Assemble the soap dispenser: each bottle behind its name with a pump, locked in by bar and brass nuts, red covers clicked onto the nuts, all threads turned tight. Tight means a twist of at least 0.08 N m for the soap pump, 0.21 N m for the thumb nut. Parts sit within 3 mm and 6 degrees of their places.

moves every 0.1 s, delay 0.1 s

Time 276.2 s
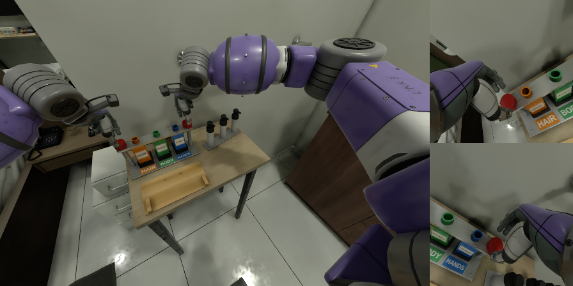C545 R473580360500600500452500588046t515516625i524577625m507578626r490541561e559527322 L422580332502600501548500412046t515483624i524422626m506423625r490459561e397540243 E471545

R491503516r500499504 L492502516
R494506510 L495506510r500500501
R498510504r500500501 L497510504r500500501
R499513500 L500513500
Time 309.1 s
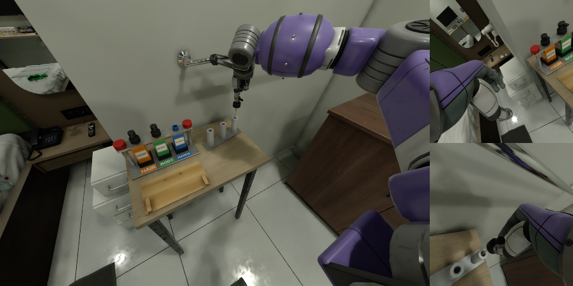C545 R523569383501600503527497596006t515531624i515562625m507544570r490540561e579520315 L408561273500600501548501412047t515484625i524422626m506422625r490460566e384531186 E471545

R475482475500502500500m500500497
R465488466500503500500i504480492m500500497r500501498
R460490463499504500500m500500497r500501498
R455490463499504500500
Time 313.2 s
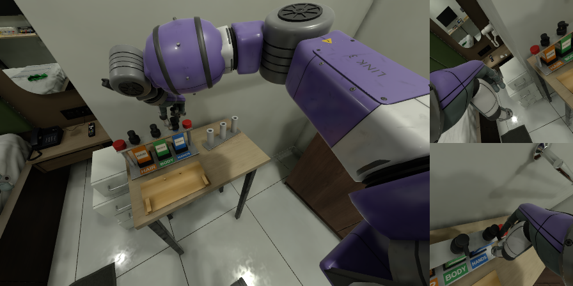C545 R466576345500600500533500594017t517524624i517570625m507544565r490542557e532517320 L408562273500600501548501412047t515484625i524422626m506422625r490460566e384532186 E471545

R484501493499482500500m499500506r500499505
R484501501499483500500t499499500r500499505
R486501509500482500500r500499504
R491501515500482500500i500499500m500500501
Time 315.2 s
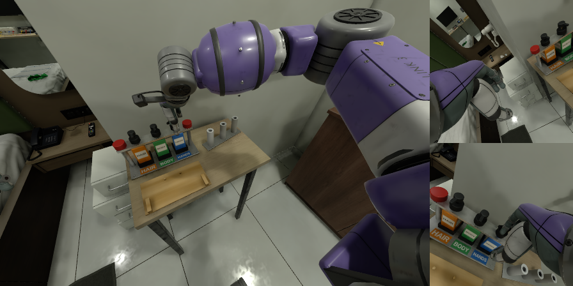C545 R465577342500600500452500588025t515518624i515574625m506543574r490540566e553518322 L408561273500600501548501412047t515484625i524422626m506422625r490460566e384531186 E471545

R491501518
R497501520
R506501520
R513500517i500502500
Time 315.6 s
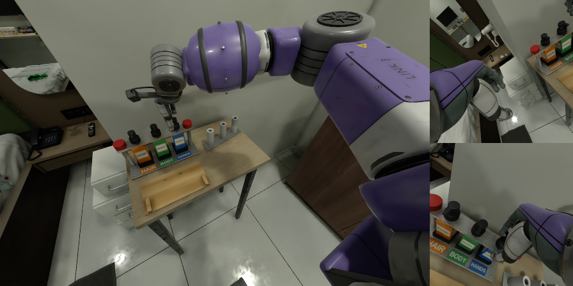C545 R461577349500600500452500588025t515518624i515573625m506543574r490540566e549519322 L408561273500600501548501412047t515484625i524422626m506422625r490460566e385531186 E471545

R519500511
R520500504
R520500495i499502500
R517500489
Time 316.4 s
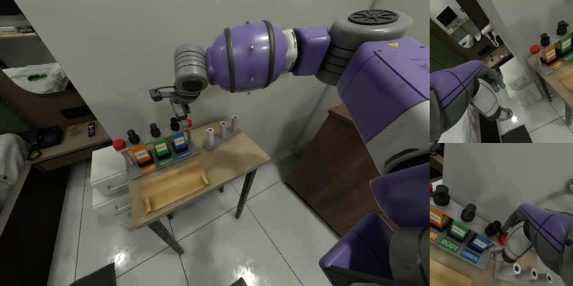C545 R472577347500600500452499588027t515518624i515578626m506543574r490540566e560518321 L408561273500600501548501412047t515484625i524422626m506422625r490460566e384531186 E471545

R491500489i500497499
R492500493i501496499
R493500495i502494500
hold
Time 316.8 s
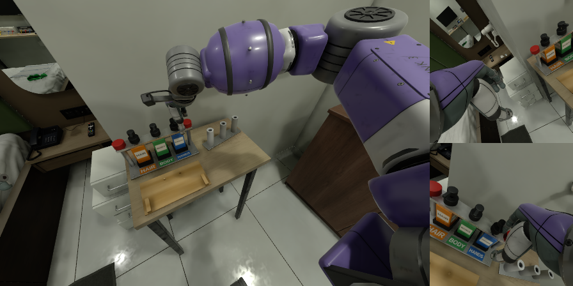C545 R470577343500600500453500588027t515518624i513579625m506543574r490540566e557518321 L408561273500600501548501412047t515484625i524422626m506422625r490460566e384531186 E471545

Ri503494500
Ri503494500
R496500497t500499500
R499500499
R502499501
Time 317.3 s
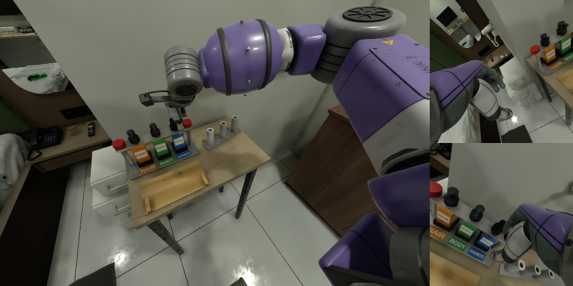C545 R470577343500600500453500588027t515518624i513577625m506543574r490540566e557518321 L408561273500600501548501412047t515484625i524422626m506422625r490460566e384531186 E471545

R504495501i503495500
R506490499
R517484498
R529481498i500501500
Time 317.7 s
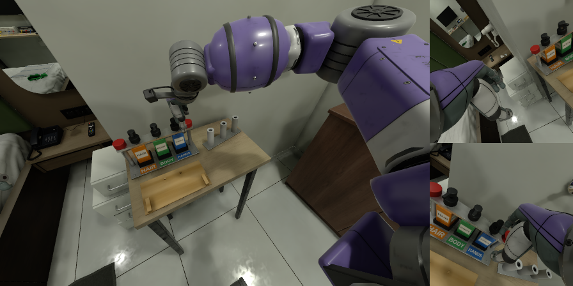C545 R473574343500600500452500588025t515518624i517573625m506543574r490540566e560517321 L408561273500600501548501412047t515484625i524422626m506422625r490460566e385531186 E471545

R540480498i499503500
R545480497i499504500
R546481496i499503500
R546481496e544501479
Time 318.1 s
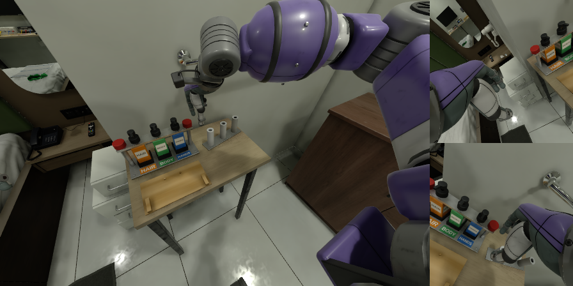C545 R489566342500600500452499588027t515517624i516575625m506543574r490540566e575516316 L408561273500600501548501412047t515484625i524422626m506422625r490460566e384531186 E471545

R542483497e538501479
R533487498
R524491498
R515493499
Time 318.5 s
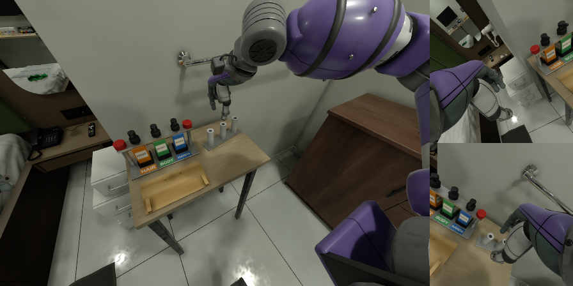C545 R503561341500600500452499588027t515517624i515576625m506543574r490540566e590518308 L408562273500600501548501412047t515484625i524422626m506422625r490460566e384532186 E471545

hold
R502499500
hold
hold
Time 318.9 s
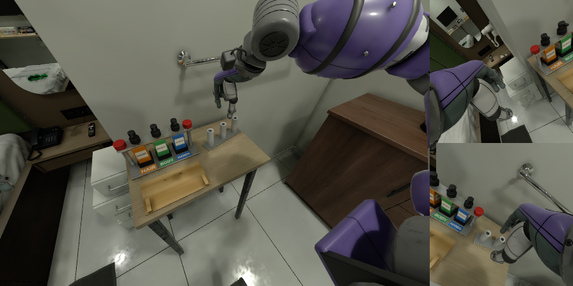C545 R507559341500600500452500588027t515517624i515576625m506543574r490540566e594519306 L408562273500600501548501412047t515484625i524422626m506422625r490460566e384532186 E471545

hold
hold
hold
hold
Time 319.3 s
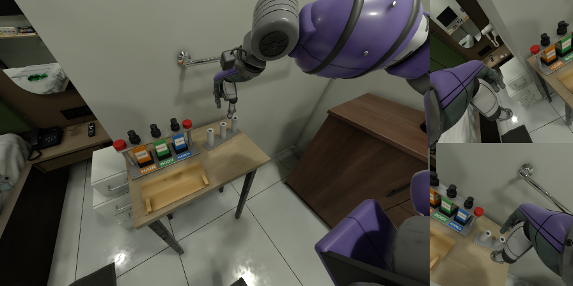C545 R507559341500600500452500588027t515517624i515576625m506543574r490540566e594519306 L408562273500600501548501412047t515484625i524422626m506422625r490460566e385532186 E471545

hold
hold
hold
hold
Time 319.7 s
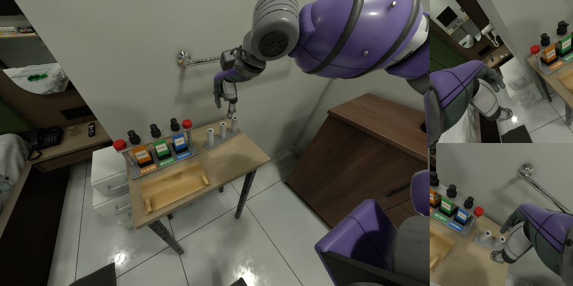C545 R507559341500600500452500588027t515517624i515576625m506543574r490540566e594519306 L408562273500600501548501412047t515484625i524422626m506422625r490460566e385532186 E471545

done
